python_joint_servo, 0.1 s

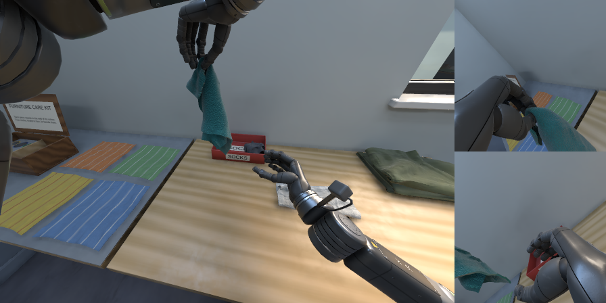R joints 49 40 -50 131 -8 -48 145, 518 -32 1008, 44 90 0, 89 -44 10, 57, tips 15 11 124, 21 83 125, 4 83 125, -12 83 122, -28 85 109. L joints 150 4 -109 65 77 -114 90, 553 126 1252, 24 34 -91, -52 -74 -42, 0, tips 14 -45 121, 20 -60 126, 3 -60 126, -12 -52 122, -27 -54 109. Torso joints 187. Base. Head 9 26. Camera 167 13 1286, 81 14 -57, 15 -99 -2
right.servo_j([0.854, 0.690, -0.867, 2.284, -0.147, -0.835, 2.529])
right.gripper.move(0.057)
right.move_thumb(0.015, 0.011, 0.124)
right.move_index(0.021, 0.083, 0.125)
right.move_middle(0.004, 0.083, 0.125)
right.move_ring(-0.012, 0.083, 0.122)
right.move_little(-0.028, 0.085, 0.109)
left.servo_j([2.625, 0.078, -1.900, 1.131, 1.347, -1.996, 1.566])
left.gripper.move(0.000)
left.move_thumb(0.014, -0.045, 0.121)
left.move_index(0.020, -0.060, 0.126)
left.move_middle(0.003, -0.060, 0.126)
left.move_ring(-0.012, -0.052, 0.122)
left.move_little(-0.027, -0.054, 0.109)
torso.move(0.187)
base.move(0.000, 0.000, 0.000)
head.move(0.152, 0.454)

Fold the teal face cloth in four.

right.servo_j([0.853, 0.690, -0.867, 2.287, -0.148, -0.837, 2.529])
right.move_index(0.021, 0.084, 0.125)
left.servo_j([2.627, 0.079, -1.899, 1.134, 1.348, -1.997, 1.568])
left.move_thumb(0.019, -0.069, 0.109)
left.move_index(0.020, -0.040, 0.117)
left.move_middle(0.004, -0.047, 0.120)
